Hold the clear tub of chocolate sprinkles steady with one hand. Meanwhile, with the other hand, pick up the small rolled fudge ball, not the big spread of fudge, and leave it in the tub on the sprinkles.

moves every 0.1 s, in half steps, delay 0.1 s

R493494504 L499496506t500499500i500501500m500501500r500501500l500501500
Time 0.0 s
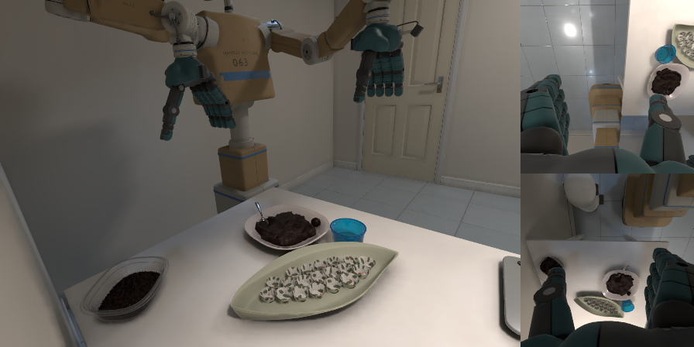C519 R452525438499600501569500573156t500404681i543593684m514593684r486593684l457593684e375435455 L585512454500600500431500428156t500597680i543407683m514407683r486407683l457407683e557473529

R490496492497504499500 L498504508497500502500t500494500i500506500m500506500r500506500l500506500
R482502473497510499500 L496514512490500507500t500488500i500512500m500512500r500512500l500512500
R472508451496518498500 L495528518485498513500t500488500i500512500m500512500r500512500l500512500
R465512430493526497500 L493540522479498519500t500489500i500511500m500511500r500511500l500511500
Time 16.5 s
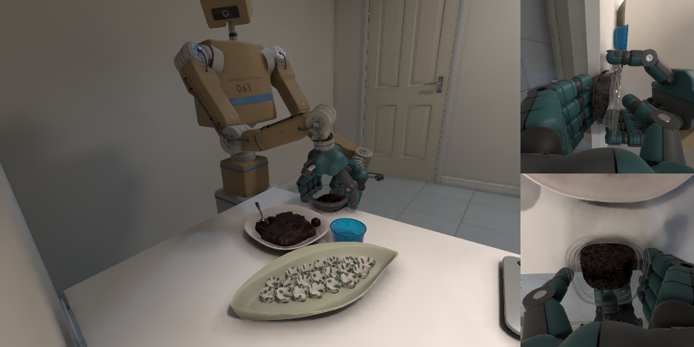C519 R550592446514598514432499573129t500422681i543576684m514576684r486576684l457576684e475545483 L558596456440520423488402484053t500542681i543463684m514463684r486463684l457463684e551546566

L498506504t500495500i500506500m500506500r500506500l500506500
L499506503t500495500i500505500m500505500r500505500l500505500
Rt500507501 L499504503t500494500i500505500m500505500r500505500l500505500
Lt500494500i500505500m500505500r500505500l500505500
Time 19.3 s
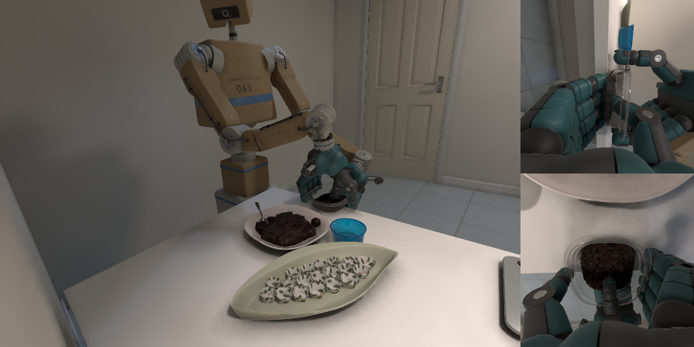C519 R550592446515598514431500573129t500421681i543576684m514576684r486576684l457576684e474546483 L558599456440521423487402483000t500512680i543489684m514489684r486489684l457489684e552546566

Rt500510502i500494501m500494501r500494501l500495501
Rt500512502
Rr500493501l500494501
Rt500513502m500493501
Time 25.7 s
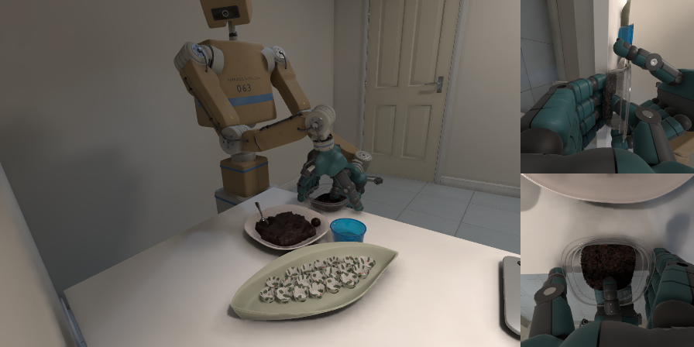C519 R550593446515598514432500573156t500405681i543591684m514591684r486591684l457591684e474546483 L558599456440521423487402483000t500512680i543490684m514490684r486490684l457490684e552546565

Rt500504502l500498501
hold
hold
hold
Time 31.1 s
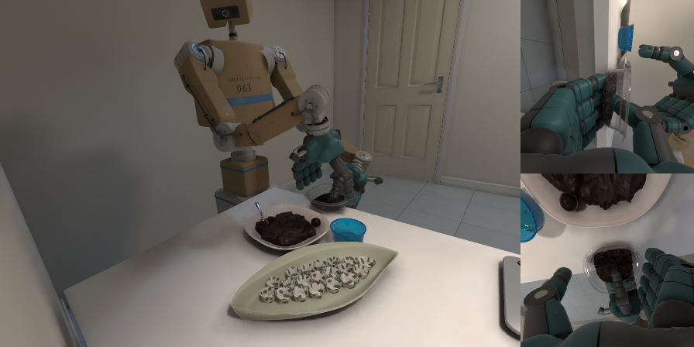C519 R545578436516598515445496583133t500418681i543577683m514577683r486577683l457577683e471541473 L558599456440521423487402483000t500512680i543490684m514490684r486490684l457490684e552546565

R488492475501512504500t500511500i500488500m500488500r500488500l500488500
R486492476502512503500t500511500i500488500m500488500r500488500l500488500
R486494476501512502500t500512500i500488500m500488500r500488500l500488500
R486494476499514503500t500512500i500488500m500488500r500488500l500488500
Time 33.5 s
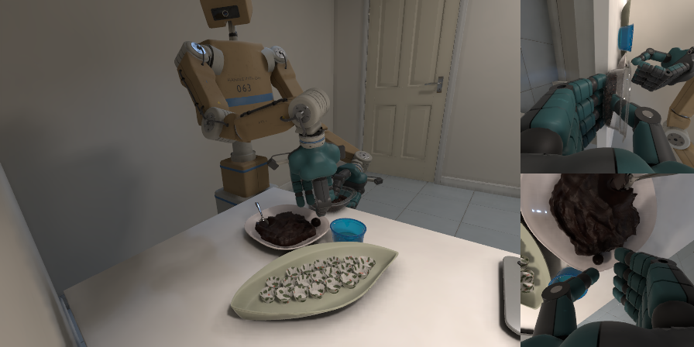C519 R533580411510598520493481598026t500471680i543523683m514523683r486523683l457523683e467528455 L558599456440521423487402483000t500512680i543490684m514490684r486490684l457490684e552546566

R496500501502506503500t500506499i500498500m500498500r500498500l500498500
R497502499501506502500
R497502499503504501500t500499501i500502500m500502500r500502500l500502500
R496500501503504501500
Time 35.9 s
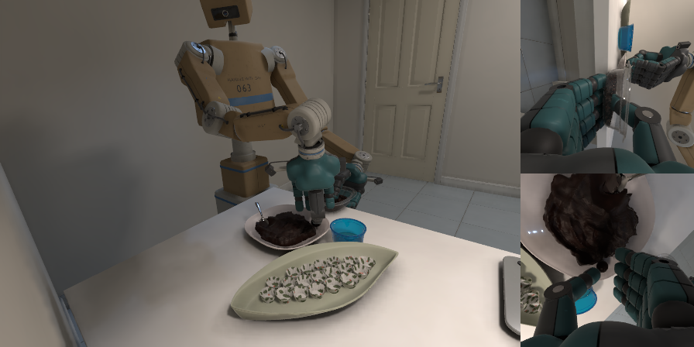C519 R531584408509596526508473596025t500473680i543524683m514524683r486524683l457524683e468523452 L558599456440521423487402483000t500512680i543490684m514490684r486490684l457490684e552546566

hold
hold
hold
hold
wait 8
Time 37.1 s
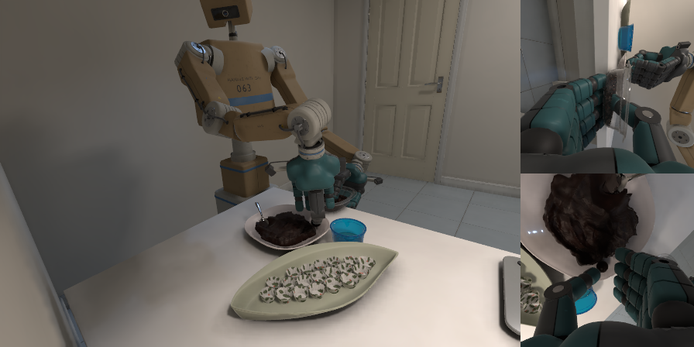C519 R531584408509596526508473596025t500473680i543524683m514524683r486524683l457524683e468523452 L558599456440521423487402483000t500512680i543490684m514490684r486490684l457490684e552546566

hold
hold
hold
R498508501
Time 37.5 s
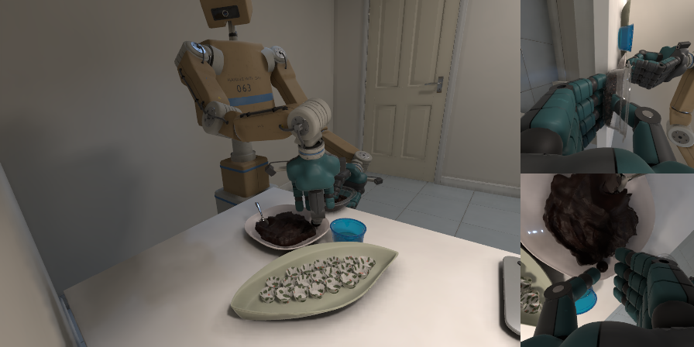C519 R531584408509596526508473596025t500473680i543524683m514524683r486524683l457524683e468523452 L558599456440521423487402483000t500512680i543490684m514490684r486490684l457490684e552546566

R499522498
R497526499
R498520501
R498512504
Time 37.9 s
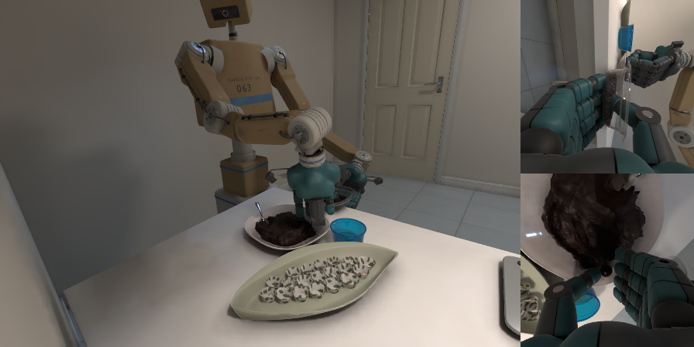C519 R531588407509596526508473596024t500475680i543524683m514524683r486524683l457524683e469523452 L558599456440521423487402483000t500512680i543490684m514490684r486490684l457490684e552546566

Rt500500501i500498500m500498500r500498500l500498500
Rt500502501i500496500m500496500r500496500l500496500
R498508508i500496500m500496500r500496500l500496500
R500508510t500501501i500496500m500496500r500496500l500496500
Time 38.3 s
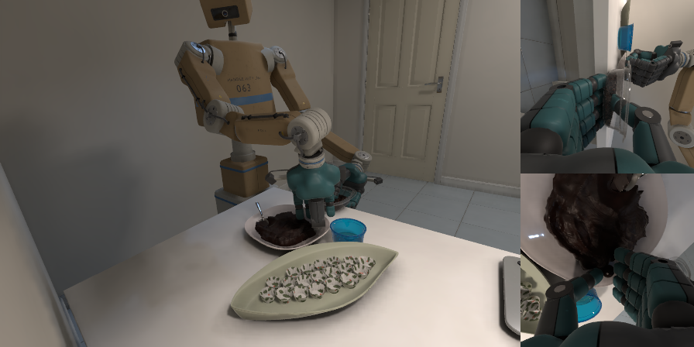C519 R531589406509596525508474596017t500479679i543522683m514522683r486522683l457522683e470523452 L558599456440521423487402483000t500512680i543490684m514490684r486490684l457490684e552546565

Rt500501501i500496500m500496500r500496500l500496500
Rt500501502i500496500m500496500r500496500l500496500
Ri500496500m500496500r500496500l500496500
Rt500501501i500495500m500495500r500495500l500495500
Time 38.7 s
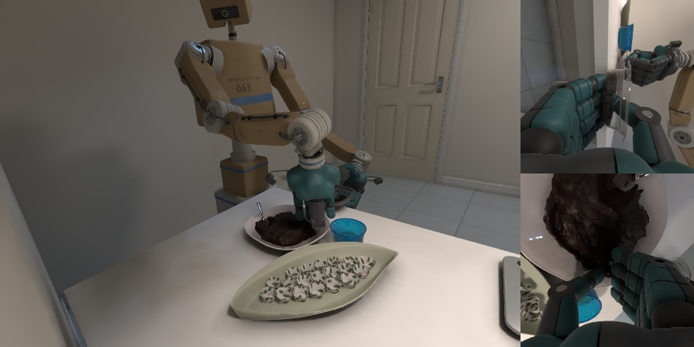C519 R531589406509596525508474596011t500481679i543518683m514518683r486518683l457518683e470523452 L558599456440521423487402483000t500512680i543490684m514490684r486490684l457490684e552546565

Rt500502501i500495500m500495500r500495500l500495500
Rt500498501i500495500m500495500r500495500l500495500
Ri500494500m500494500r500494500l500494500
Ri500494500m500494500r500494500l500494500
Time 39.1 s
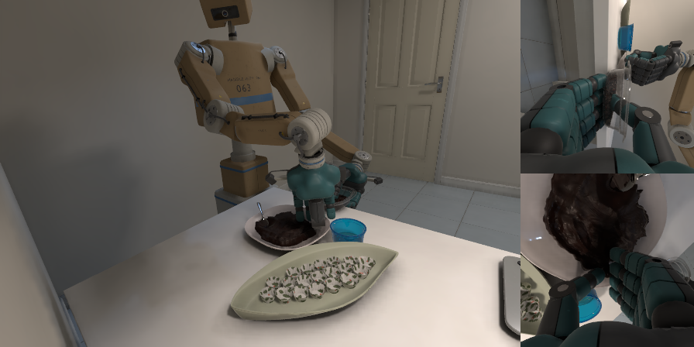C519 R531589407509596526508474596008t500481680i543515684m514515684r486515684l457515684e470522452 L558599456440521423487402483000t500512680i543490684m514490684r486490684l457490684e552546565

Ri500493499m500493499r500493499l500493499
Ri500493499m500493499r500493499l500493499
Ri500497499m500496499r500493499l500493499
Rm500498499r500493499l500493499
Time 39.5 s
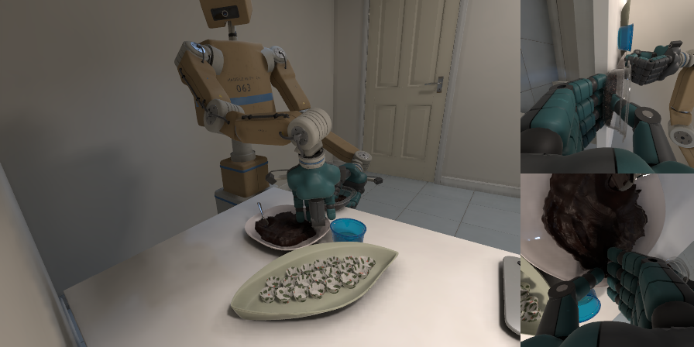C519 R531589407509596526508473596005t500480680i543511685m514511685r486511685l457511685e470522452 L558599456440521423487402483000t500512680i543490684m514490684r486490684l457490684e552545565

Ri500497499m500497499r500497499l500497499
hold
hold
hold
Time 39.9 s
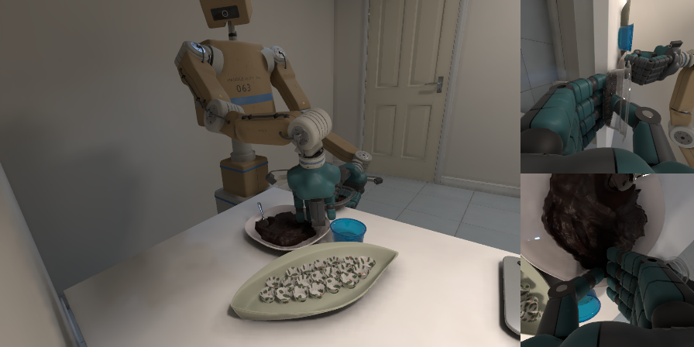C519 R531589407509596526508473596004t500480680i543510685m514510685r486510685l457510685e470522452 L558599456440521423487402483000t500512680i543490684m514490684r486490684l457490684e552545565

hold
R499510506
hold
R497510507
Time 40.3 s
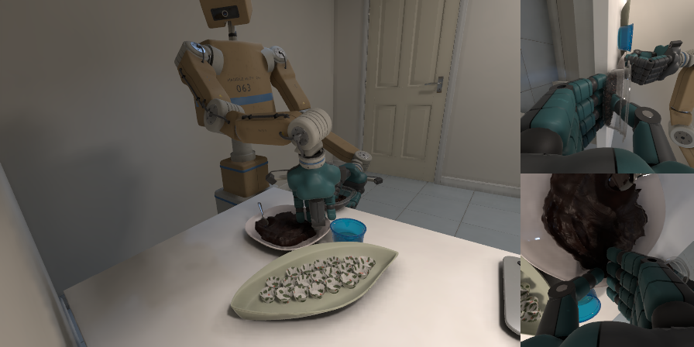C519 R531589407510596526508473596004t500480680i543510684m514510684r486510684l457510684e470522452 L558599456440521423487402483000t500512680i543490684m514490684r486490684l457490684e552545565

R497512507
hold
hold
hold
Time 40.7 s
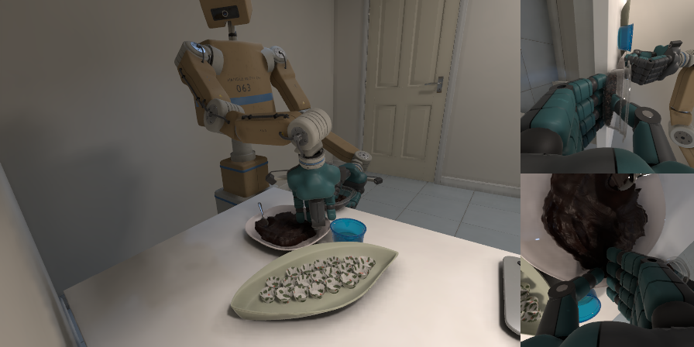C519 R531589407510596526507473596004t500480680i543510684m514510684r486510684l457510684e470522452 L558599456440521423487402483000t500512680i543490684m514490684r486490684l457490684e552545565

hold
R497512507
hold
hold
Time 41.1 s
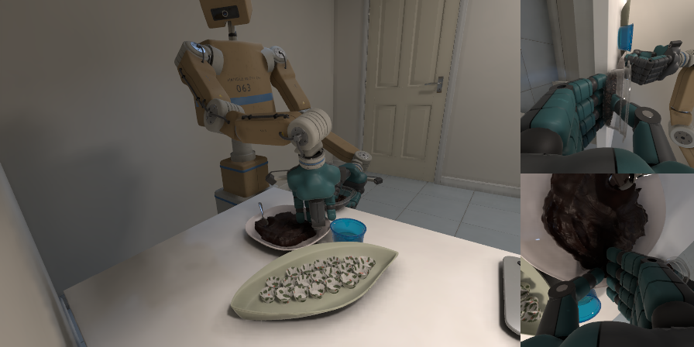C519 R531589407510596526507473596003t500480680i543510684m514510684r486510684l457510684e470522452 L558599456440521423487402483000t500512680i543490684m514490684r486490684l457490684e552545565

hold
hold
hold
hold
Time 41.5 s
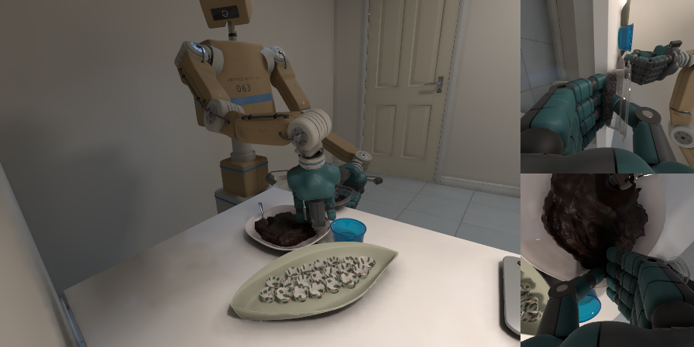C519 R531589407510596526507473596003t500481680i543510684m514510684r486510684l457510684e470522452 L558599456440521423487402483000t500512680i543490684m514490684r486490684l457490684e552545565

hold
hold
hold
hold
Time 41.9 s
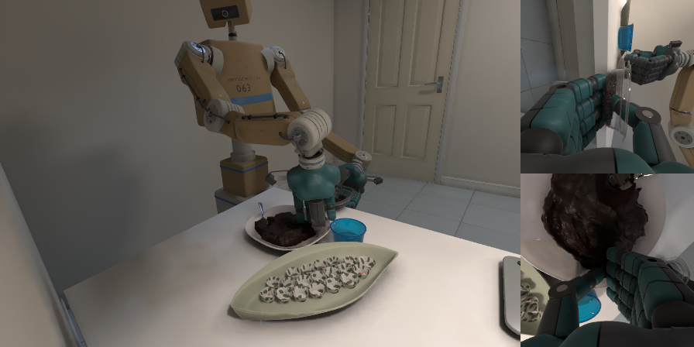C519 R531589407510596526507473596003t500481680i543510684m514510684r486509684l457509684e470522452 L558599456440521423487402483000t500512680i543490684m514490684r486490684l457490684e552545565

hold
hold
hold
hold
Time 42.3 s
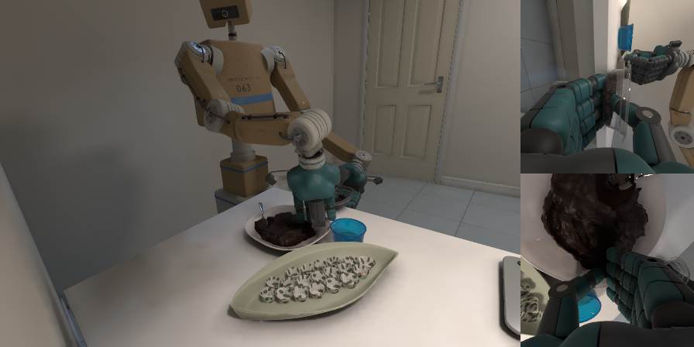C519 R531589407510596526507473596003t500481680i543509684m514509684r486509684l457509684e470522452 L558599456440521423487402483000t500512680i543490684m514490684r486490684l457490684e552545565

hold
hold
hold
R498510508
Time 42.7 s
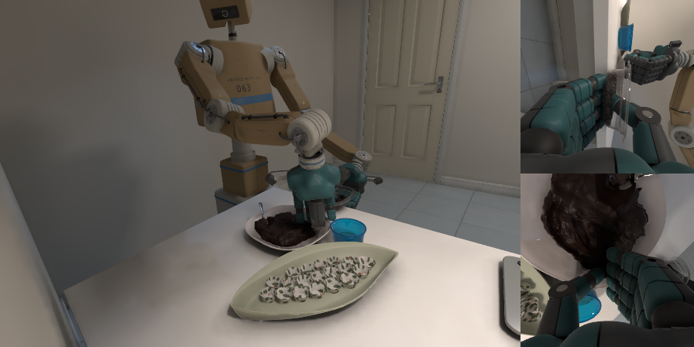C519 R531589407510596526507473596003t500481680i543509684m514509684r486509684l457509684e470522452 L558599456440521423487402483000t500512680i543490684m514490684r486490684l457490684e552545565

R498504508
R498498508
R498492508
R499484506
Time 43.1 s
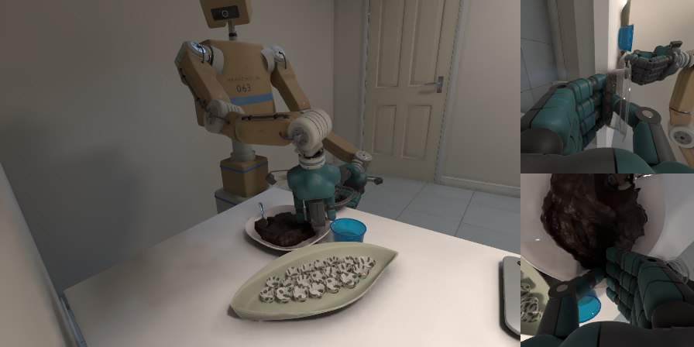C519 R531589407509596526508473596003t500480680i543509684m514509684r486509684l457509684e470522452 L558599456440521423487402483000t500512680i543490684m514490684r486490684l457490684e552545565

R499472506t500501500
R499462506
R497464507
R498470504
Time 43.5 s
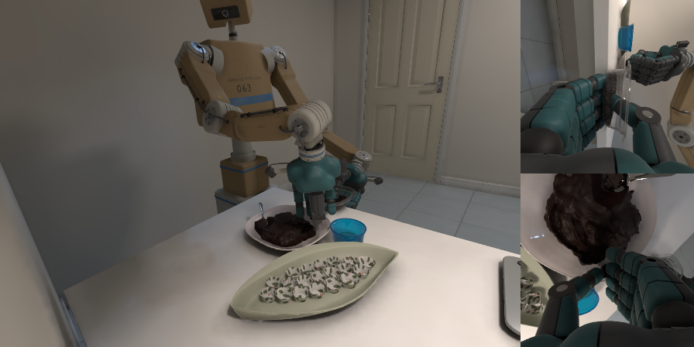C519 R531584407509596526508473596003t500479680i543508684m514508684r486508684l457508684e469523452 L558599456440521423487402483000t500512680i543490684m514490684r486490684l457490684e552546566

R499482503
hold
hold
R498494504
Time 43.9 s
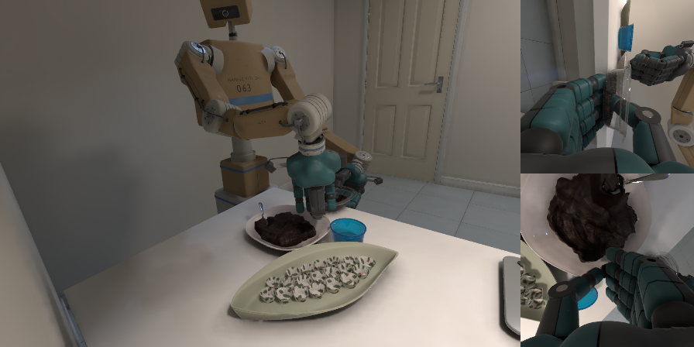C519 R531581407509596526508473596003t500479680i543508684m514508684r486508684l457508684e468522451 L558599456440521423487402483000t500512680i543490684m514490684r486490684l457490684e552546566

hold
hold
hold
hold
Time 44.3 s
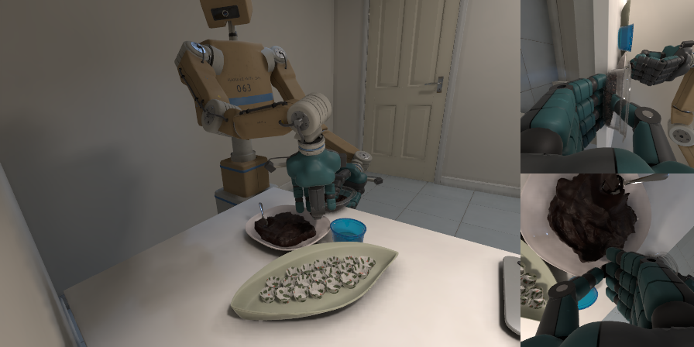C519 R531581407509596526508473596003t500480680i543508684m514508684r486508684l457508684e468522451 L558599456440521423487402483000t500512680i543490684m514490684r486490684l457490684e552546566

hold
hold
hold
hold
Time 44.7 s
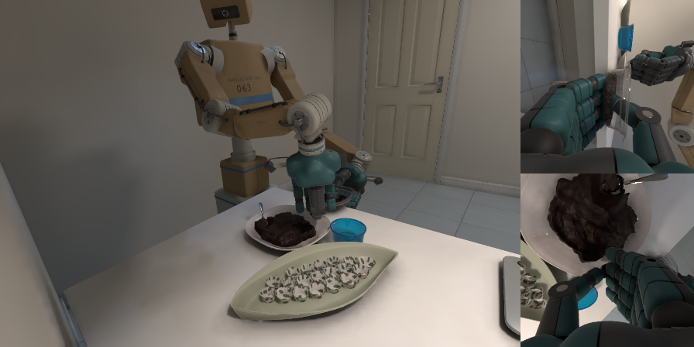C519 R531581407509596526508473596003t500480680i543508684m514508684r486508684l457508684e468522451 L558599456440521423487402483000t500512680i543490684m514490684r486490684l457490684e552546566

hold
hold
hold
hold
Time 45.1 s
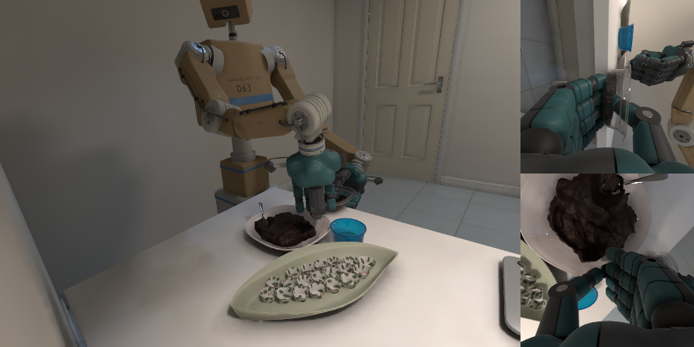C519 R531581407509596526508473596003t500480680i543508684m514508684r486508684l457508684e468522451 L558599456440521423487402483000t500512680i543490684m514490684r486490684l457490684e552546566

hold
hold
hold
hold
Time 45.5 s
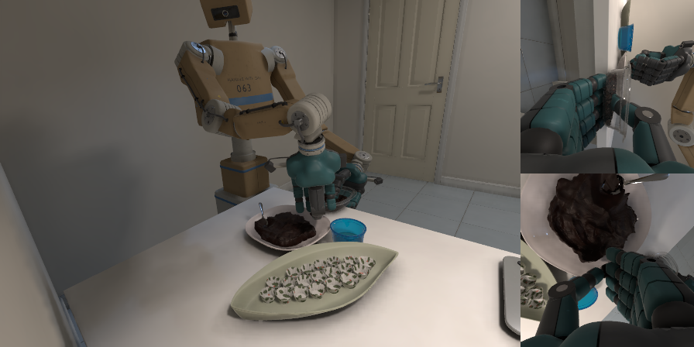C519 R531581407509596526508473596003t500480680i543508684m514508684r486508684l457508684e468522451 L558599456440521423487402483000t500512680i543490684m514490684r486490684l457490684e552546566

hold
hold
hold
hold
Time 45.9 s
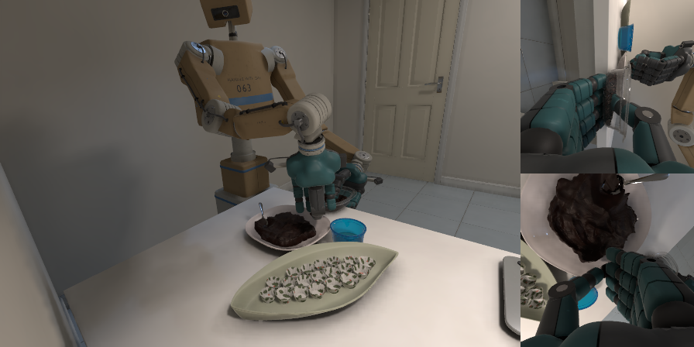C519 R531581407509596526508473596003t500480680i543508684m514508684r486508684l457508684e468522451 L558599456440521423487402483000t500512680i543490684m514490684r486490684l457490684e552546566

hold
R503494512496494498500
R508492523494488494500
R515490536490480492500
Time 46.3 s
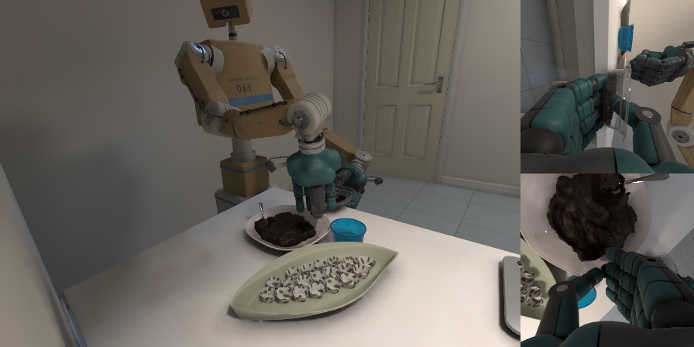C519 R532581408510596525504475597003t500480680i543508684m514508684r486508684l457508684e468523452 L558599456440521423487402483000t500512680i543490684m514490684r486490684l457490684e552546566

R519490545486474490500
R521490553486470490500
R523492555486470490500
R524494556487468487500
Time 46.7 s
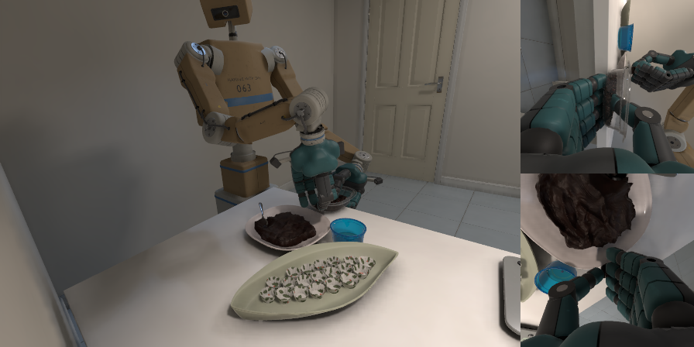C519 R536579418513598517483485597003t500480680i543508684m514508684r486508684l457508684e466532458 L558599456440521423487402483000t500512680i543490684m514490684r486490684l457490684e552546566

R523496559489468488500
R523498562491468490500
R522498565491468490500
R521498563489466488500
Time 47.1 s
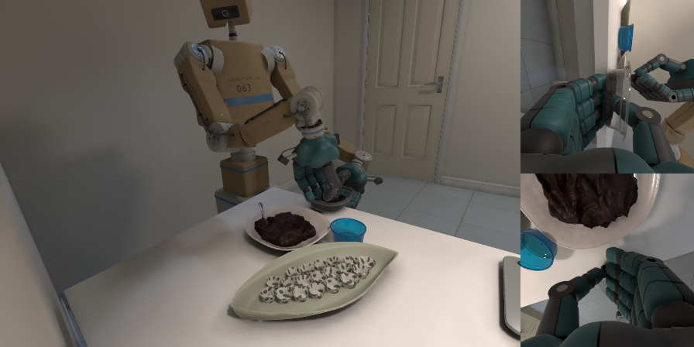C519 R541579431518598512459497591003t500480680i543508684m514508684r486508684l457508684e466540468 L558599456440521423487402483000t500512680i543490684m514490684r486490684l457490684e552546565

R523500562491468490500
R522510558491470494500
R519522550492474496500
R515530536496482498500
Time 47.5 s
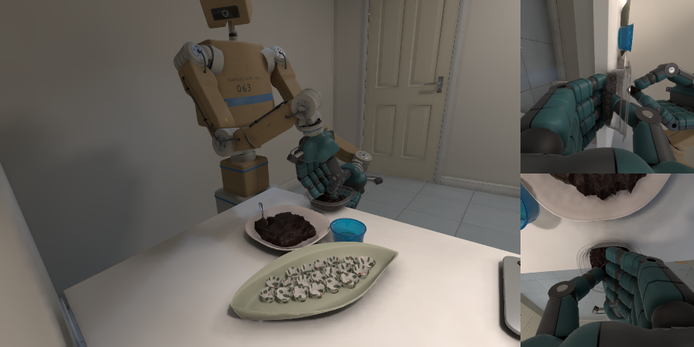C519 R546581443522597509438507578003t500480680i543508684m514508684r486508684l457508684e468547480 L558599456440521423487402483000t500512680i543490684m514490684r486490684l457490684e552546565

R507536522499488503500
R505532514501494504500
R506530513501498504500
R507524507499500503500
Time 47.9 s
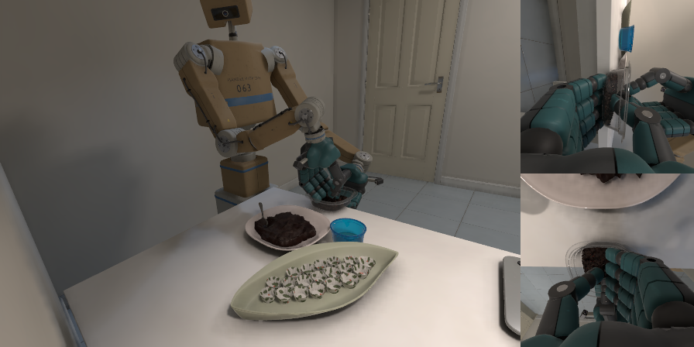C519 R547587447520597511431506572003t500480680i543508684m514508684r486508684l457508684e470549485 L559600457440520422488402484000t500512680i543489684m514489684r486489684l457489684e553545565

R507512503498502501500
hold
hold
hold
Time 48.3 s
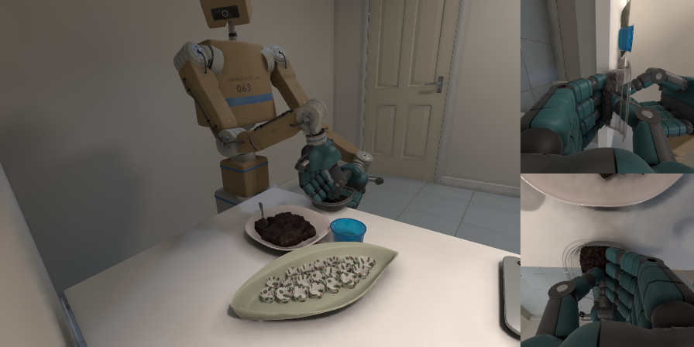C519 R547588447519597512430505571003t500480680i543508684m514508684r486508684l457508684e470548485 L559599457440520423488402484000t500511680i543489684m514489684r486489684l457489684e554545565

hold
hold
hold
hold
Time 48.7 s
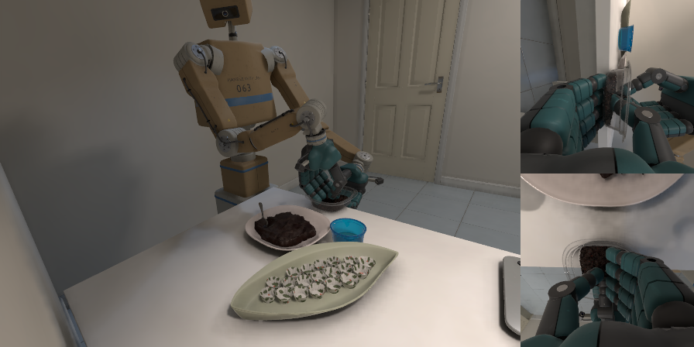C519 R547588447519597512430505571003t500480680i543508684m514508684r486508684l457508684e471548485 L559599457440520423488402484000t500511680i543489684m514489684r486489684l457489684e554545565

hold
hold
hold
hold
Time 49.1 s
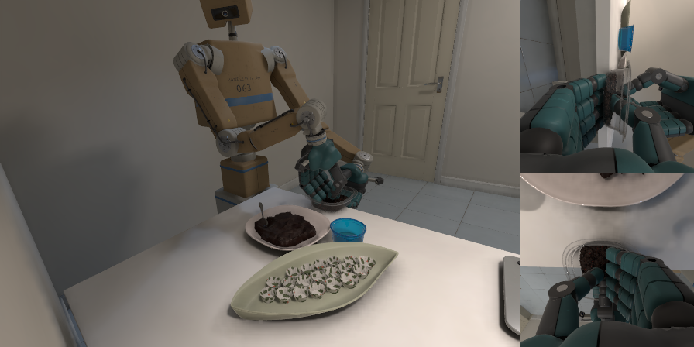C519 R547588447519597512430505571003t500480680i543508684m514508684r486508684l457508684e471548485 L559599457440520423488402484000t500511680i543489684m514489684r486489684l457489684e554545565

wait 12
R504510502i500501500m500501500r500501500l500501500
Rt500497500i500507500m500507500r500507500l500507500
R504508502t500493500i500512500m500515500r500515500l500512500
Rt500491500i500510499m500515500r500515500l500510499
R499508506i500512500m500514501r500514501l500512500
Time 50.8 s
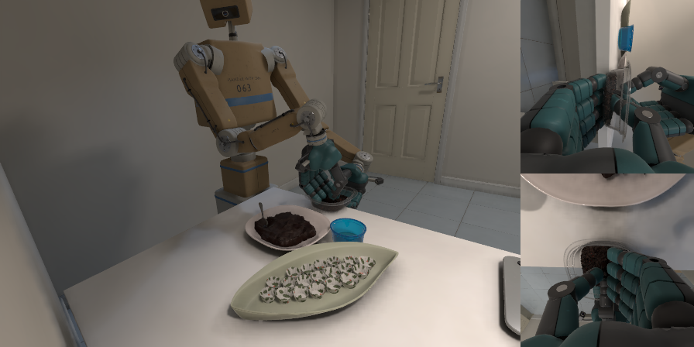C519 R548588447519597511430506571009t500478680i543512683m514512683r486512683l457512683e471548485 L559599457440520423488402484000t500512680i543489684m514489684r486489684l457489684e553545565

Ri500514501l500514501
Ri500514501l500514501
Ri500511501l500511501
Ri500509501l500509501
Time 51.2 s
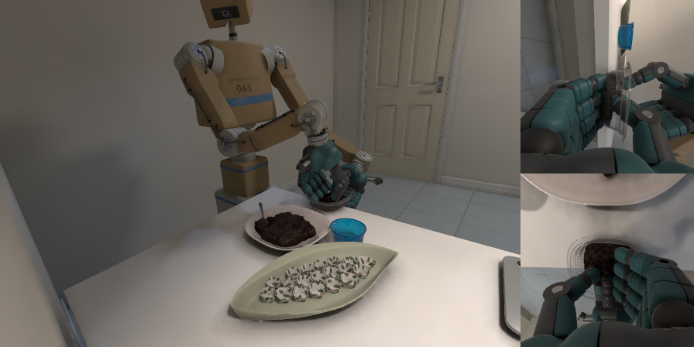C519 R548589447519598511430505572028t500471681i543525683m514525683r486525683l457525683e471548486 L558599456439520423487402484000t500512680i543489684m514489684r486489684l457489684e553545565

R495502503
Rm500499500r500499500
R492500503
hold
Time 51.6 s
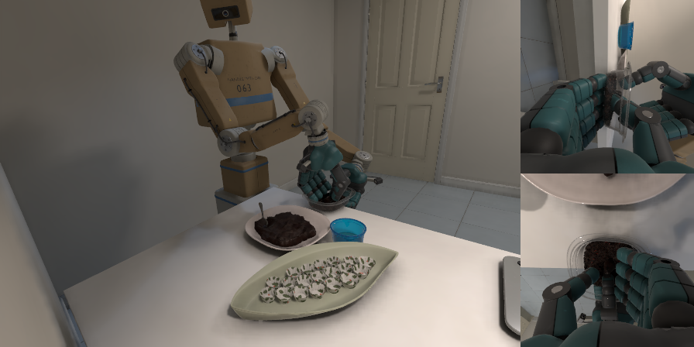C519 R548589447518598510431505572031t500471681i543528683m514528683r486528683l457528683e472548486 L558599456439521423487402484000t500512680i543489684m514489684r486489684l457489684e553545565

Ri500505500l500505500
R494494502l500501500
R494482502l500499500
R497468502i500505501
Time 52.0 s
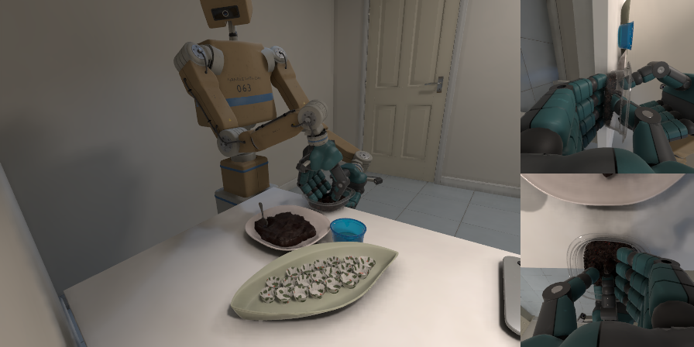C519 R548589447518598510431506572031t500471681i543528683m514528683r486528683l457528683e471548486 L557599456439521423487402484000t500512680i543489684m514489684r486489684l457489684e552545565

R501456502501502497500i500504501l500499500
R506452501502500496500i500500501
R508462502505500497500i500499500
R507474503i500499500
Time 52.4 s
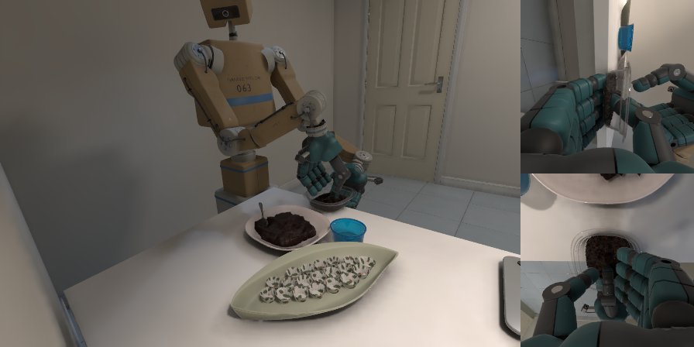C519 R548582447520597510431506573031t500471681i543528683m514528683r486528683l457528683e472547484 L558599456440521423487402483000t500512680i543489684m514489684r486489684l457489684e552546565

R504488502502500499500l500499500
hold
hold
hold
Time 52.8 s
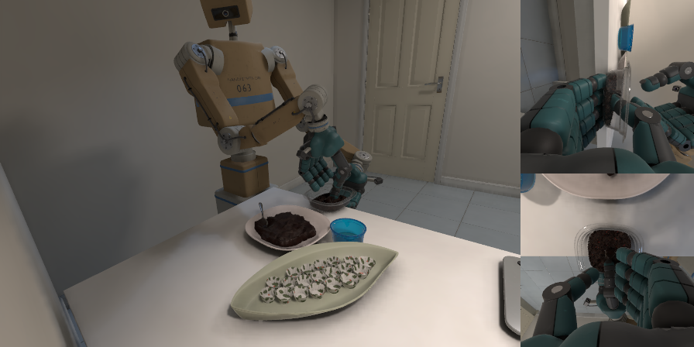C519 R550578447521597513432505573030t500471681i543527683m514527683r486527683l457527683e473546482 L558599456440521423487402483000t500512680i543489684m514489684r486489684l457489684e552546565

hold
R498498501
hold
R498498501
